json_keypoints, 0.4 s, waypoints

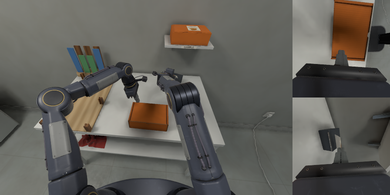R 801 -188 169, 81 -41 -42, 38 -19 91, 0. L 571 54 144, -3 -26 -96, -99 12 0, 0. Base. Head 0 45. Camera 55 1 688, 70 0 -71, 0 -100 0
{"right": {"points": [704.3, -138.6, 219.9, 797.7, -185.7, 160.2, 805.2, -189.4, 178.4]}, "left": {"points": [575.0, 85.3, 259.7, 561.1, 55.2, 143.9, 580.9, 52.8, 143.9]}, "base": [0.0, 0.0, 0.000], "head": [0.000, 0.787]}

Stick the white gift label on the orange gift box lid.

{"right": {"points": [704.4, -138.2, 222.0, 797.5, -185.5, 162.1, 805.1, -189.3, 180.2]}, "left": {"points": [575.3, 85.2, 259.4, 561.3, 55.2, 143.6, 581.2, 52.8, 143.6]}, "head": [0.002, 0.787]}
